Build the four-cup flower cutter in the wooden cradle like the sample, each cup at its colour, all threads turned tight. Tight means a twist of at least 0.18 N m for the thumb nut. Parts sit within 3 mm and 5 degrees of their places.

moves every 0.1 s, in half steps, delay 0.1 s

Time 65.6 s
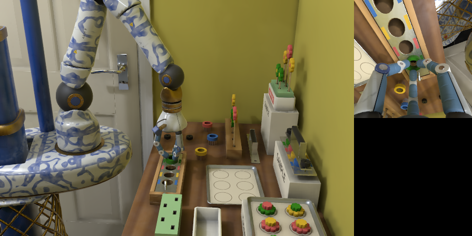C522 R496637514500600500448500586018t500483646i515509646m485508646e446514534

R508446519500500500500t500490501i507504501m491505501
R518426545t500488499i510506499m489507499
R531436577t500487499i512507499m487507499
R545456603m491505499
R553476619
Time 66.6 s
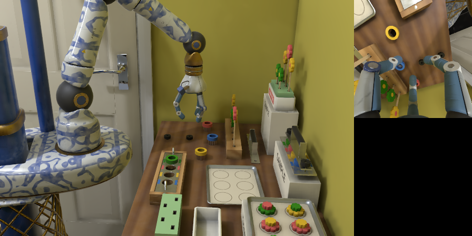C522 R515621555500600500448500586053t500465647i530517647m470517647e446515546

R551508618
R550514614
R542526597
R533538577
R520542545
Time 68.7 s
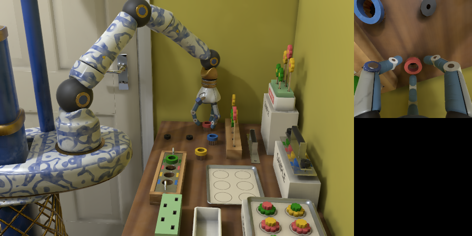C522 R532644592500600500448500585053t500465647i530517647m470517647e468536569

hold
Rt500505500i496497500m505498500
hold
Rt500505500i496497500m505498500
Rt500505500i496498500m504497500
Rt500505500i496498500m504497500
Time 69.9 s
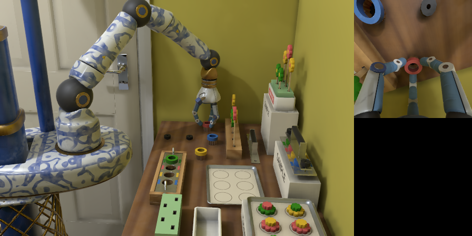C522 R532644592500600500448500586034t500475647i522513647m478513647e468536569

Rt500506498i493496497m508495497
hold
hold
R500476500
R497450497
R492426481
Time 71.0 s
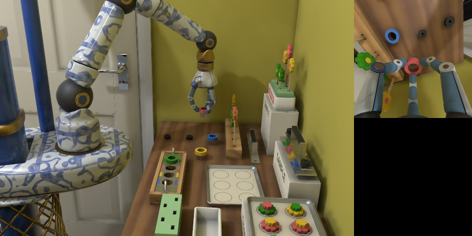C522 R527625581500600500448500586033t500476646i522512646m478512646e457522557

R450496376
R451500371
R451500371
R449500372
R450502374
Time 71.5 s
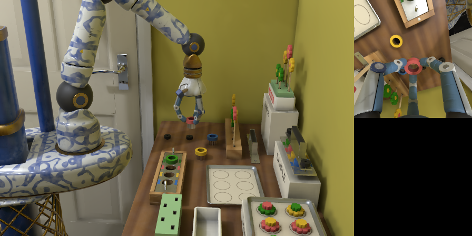C522 R512621545500600501448500586033t500476646i521512646m478512646e444514541

R450504374
R453510379
R457516389498500500500
R466528409
R475538432
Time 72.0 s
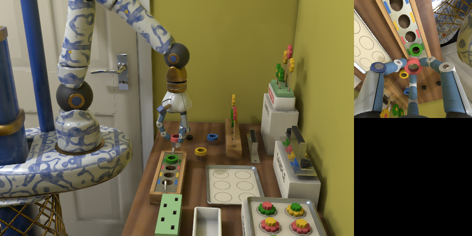C522 R500623516500600501448499586033t500476646i521512646m478512646e437512532

R487542462
R495538485
R499524496
R500508500500500500500
hold
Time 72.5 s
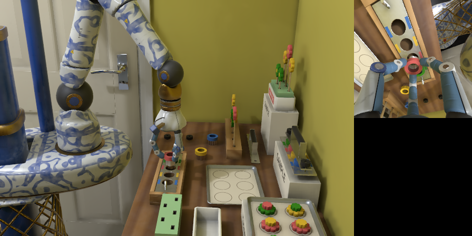C522 R495633503500600500448500585033t500476646i521512646m478512646e444513531

hold
R500500500
R500504498
R499508496500498500500
R502510498
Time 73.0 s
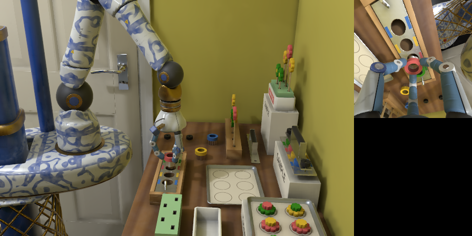C522 R495633503500600500448500585033t500476646i521512646m478512646e444513531

R500510500500498500500
R500510500
R500510500
R500512500
R500512500i489496496
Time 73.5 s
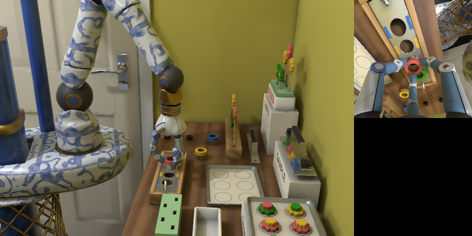C522 R495636503500600500447500585033t500476646i521512646m478512646e447514531

R500500500
hold
R500498500
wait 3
Rt500507498i491496497m510494496
Rt500503499i496498498m505497498
Rt500499500i501500500m499500500
Ri501501500
Rt500498500i501501500m499501500
Rt500498500i502501500m498501500
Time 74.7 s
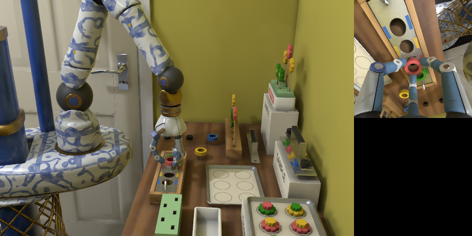C522 R495636503500600500447500585035t500475646i522513646m477513647e447514531

Rt500497500i502501500m498501500
hold
Rt500498500m499501500
Rt500498500i501500500
hold
R500494500
R500484500t500501500m501499500
R500482500t500505500i496498500m504498500
R500486502
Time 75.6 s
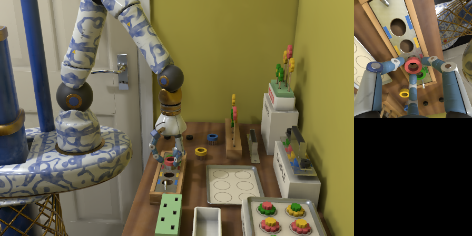C522 R495636503500600500447500585042t500470646i525514646m475515647e446514531

R498492502t500505500m504498500
Rt500505500i496498500m504497500
R500498500t500501499i498499499m503499499
Rt500512495i485491493m515491492
Rt500503500i498499500m503499500
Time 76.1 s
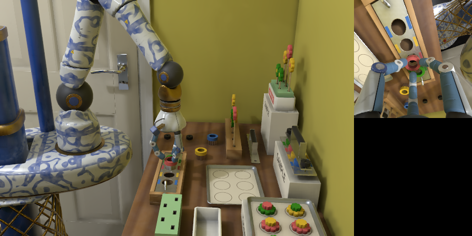C522 R495633503500600500447500585029t500478646i520512646m480511647e444513531

Ri499499502m501499502
Rt500499503i502501504m497502504
Rt500511495i485492492m514492492
Rt500499500i500500501m501500500
Rt500498501i502501501m498501501
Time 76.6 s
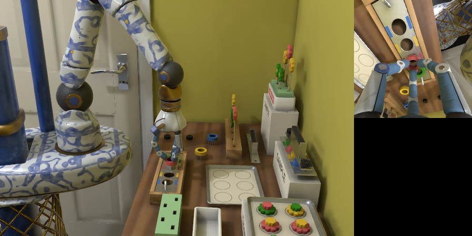C522 R495633503500600500447500585015t500484646i513508646m487508645e444513531

hold
hold
R500506500
R500510500
R500512500
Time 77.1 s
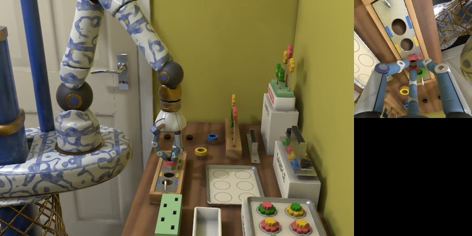C522 R495633503500600500447500585019t500482647i515509646m485509646e444513531

R500514500
R500516500
R498520500t500501500i501501501
R498520500
R500518500m499501502
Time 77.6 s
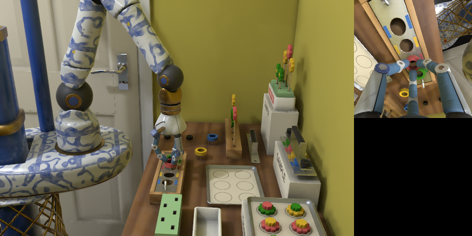C522 R495636503500600500447500585018t500482647i514508646m485508646e446514531

R500518500i502501502
R500518500t500501500i502501502
R498514500
Ri502502502m498501502
hold
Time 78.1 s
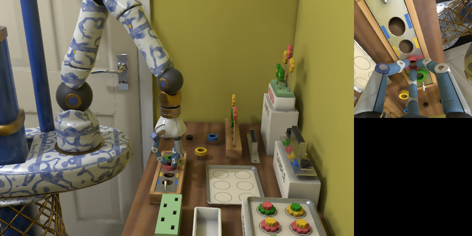C522 R495638503500600500447500585018t500482647i515508646m486508646e448515531

Rt500502499
R500512500m497502502
R500492500i502503502
R503466503500502500500t500499499i505504502m494503502
R514436519500506500500t500492500i508505501m491505501
R531422538500512500500t500486500i511506499m489506499
R556438568498518500500t500485501i511506499m489506499
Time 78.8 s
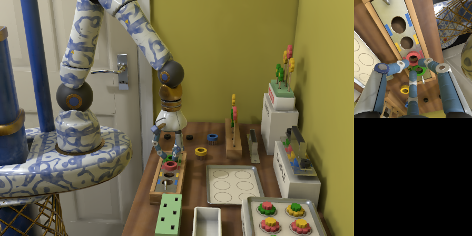C522 R496633504500600500448500585023t500482646i517511648m482510648e442513531

R575464590498522500500t500490500
R583492596500522502500
R578510593502520502500t500498500
R561530575502516500500
R542544552502510498500e551524538
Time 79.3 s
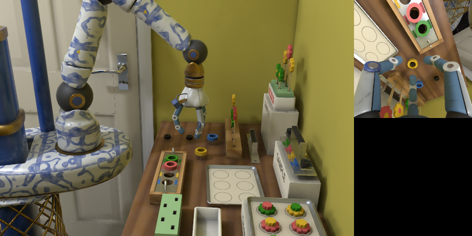C522 R515623527499600499465500594052t500466647i529517647m470517647e448515538

R523546528
R508540508
R500522500
hold
hold
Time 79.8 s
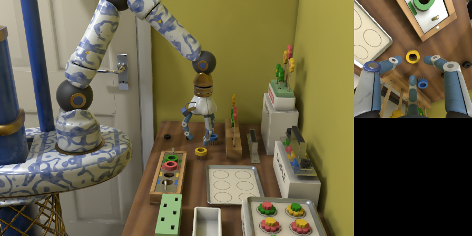C522 R521633534500600500469500595053t500466647i530518647m470517647e458520544

R500500498
hold
hold
R500516498
R497532497
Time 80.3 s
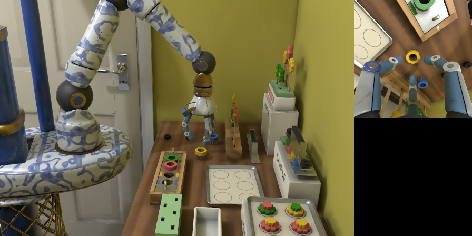C522 R521633534500600500469500595053t500466647i530518647m470517647e458520544

R497542497500502500500
R500540498
R500532500
R500524500
hold
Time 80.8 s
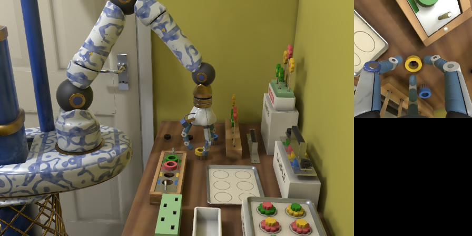C522 R521642533500600500470500595053t500466647i530518647m470517647e463523545

hold
hold
R500500500
Rt500503500i497498500m503498500
Rt500505500i495497500m505497500
Rt500505500m505497500
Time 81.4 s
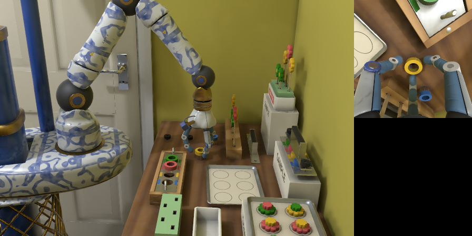C522 R521644533500600500470500595052t500466647i529517647m470517647e464523545

Rt500505500i495497500m505497500
Rt500505500i495497500m505497500
Rt500505500i495497500m505497500
Rt500505500i495497500m505497500
Rt500501500i498499499m502499499
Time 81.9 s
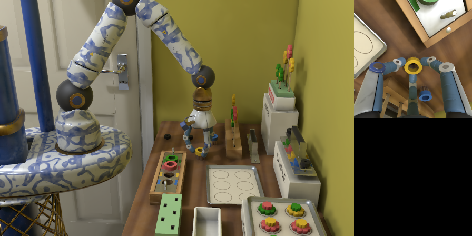C522 R521644533500600500470500595036t500474647i522513647m477513647e464523545

Rt500504498i494496497m506497497
Rt500507497i490494495m511494495
Rt500509496i488493494m513493494
Ri488494495
Rm512494495
hold
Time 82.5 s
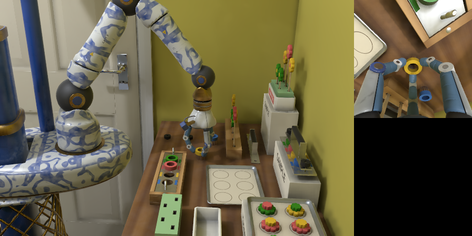C522 R521644533500600500470500595033t500475646i521512646m479512646e464523545

hold
R500478500
R498452498
R491428488
R481416471
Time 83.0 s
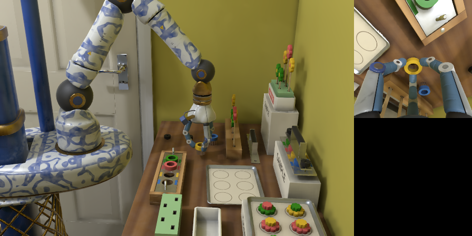C522 R520637533500600500470500595033t500476646i521512646m479512646e461521544

R465422442
R447440416
R434466398
R431488392
R434506396
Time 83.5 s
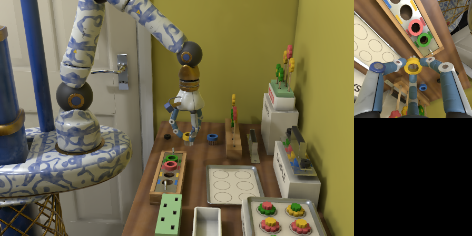C522 R508622514501600501470500595033t500476646i521512646m479512646e444513535

R438518405
R451530425
R466540446i488495495m511493495
R483544469
R494538489
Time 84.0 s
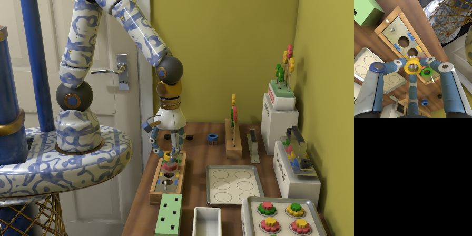C522 R494629493500600501470499595033t500476646i521512646m479512646e442513529

R500522498e520508506
Re508504507
hold
hold
R500500500500502500500
